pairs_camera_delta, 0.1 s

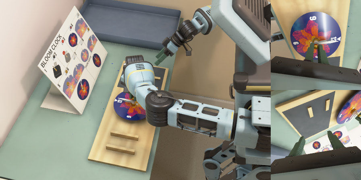R 111 -151 1634, -64 62 45, -13 49 -86, 69. L -8 32 1504, -3 67 74, -82 -44 36, 13. Base. Camera 2031, 3 -67 -74

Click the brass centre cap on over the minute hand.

R: position x=+0 y=+0 z=+0 | L: position x=+0 y=+1 z=+1 rotation rx=-0.4 ry=-0.3 rz=-0.2 grip=-13 | base forward=+0 left=+0 turn_left=+0.0
